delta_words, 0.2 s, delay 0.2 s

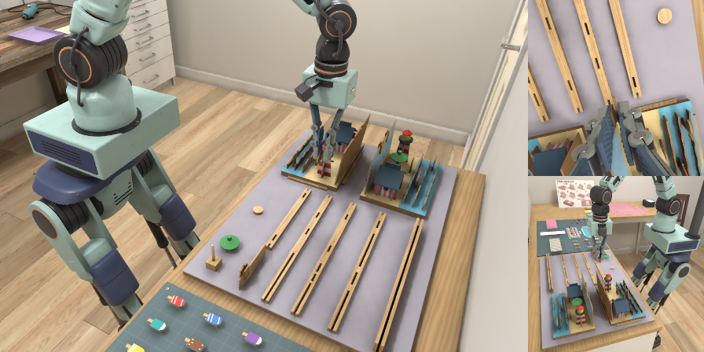R 132 500 759, 1 100 -1, -88 1 47, 9. Base. Camera 662, 0 60 80, 100 -1 0

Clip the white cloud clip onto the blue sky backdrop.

R right 56 up 10 away 78 tipaway 0 close 9 B500500500
